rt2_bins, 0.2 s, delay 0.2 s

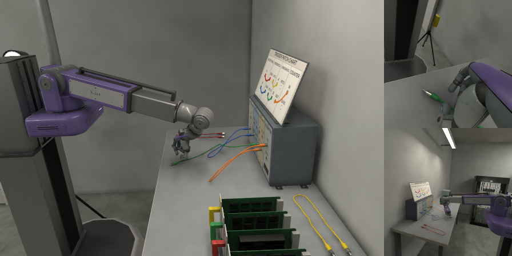R 545 -136 32, -15 -11 -98, -58 82 0, 7, tips 17 30 104, 18 66 106, 6 36 86, -8 31 78, -18 32 70. Base. Camera 628 -1193 589, -2 93 -37, 100 0 -5

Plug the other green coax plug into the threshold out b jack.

0 124 127 117 128 128 128 238 128 128 128 128 128 128 128 128 128 128 128 128 128 128 128 128 128 128
